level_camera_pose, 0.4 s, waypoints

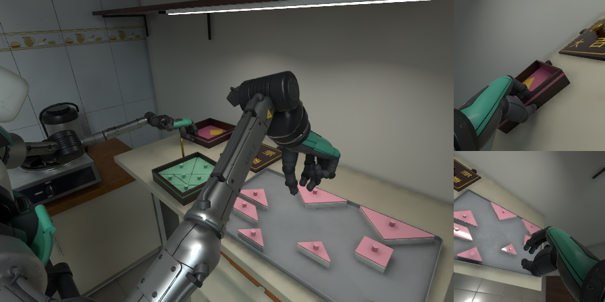R 131 289 413, 0 100 -1, 83 0 55, 18, tips 15 31 124, 24 63 125, 6 63 125, -10 40 66, -21 39 60. L -173 504 1130, 34 91 24, -73 42 -55, 1, tips 17 -38 123, 22 -56 125, 4 -52 125, -13 -51 122, -27 -56 108. Base. Camera 529, -1 46 89, 100 3 0
R533572353500600499583500555018t500500500i500500500m500500500r500500500l500500500 L457626532534591524427542445001t500500500i500500500m500500500r500500500l500500500 B500500500

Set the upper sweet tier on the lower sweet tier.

Rm501500499 L457614532535590525428543446000t501467482i497520490m501509495r501507497l500501500
